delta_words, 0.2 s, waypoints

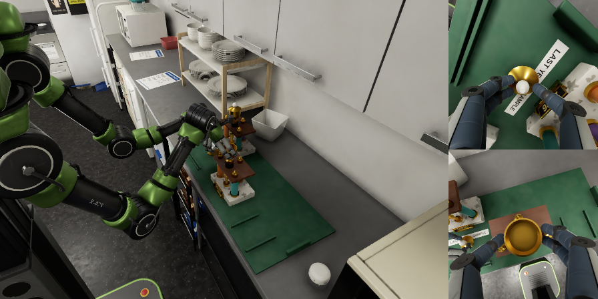R 13 630 801, 48 87 12, 27 -2 -96, 58, tips 0 -38 145, 12 37 147, -12 38 147. L -57 810 1042, 0 100 0, 57 0 82, 30, tips 0 24 145, 12 -23 146, -12 -22 146. Base. Camera 1856, 0 62 78, 100 1 0

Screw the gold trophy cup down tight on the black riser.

R right 1 tipaway 1 ccw 39 open 1t500499500i500500500m500500500 L right 0 tipaway 0 open 1t500500500i500500500m500500500 B500500500
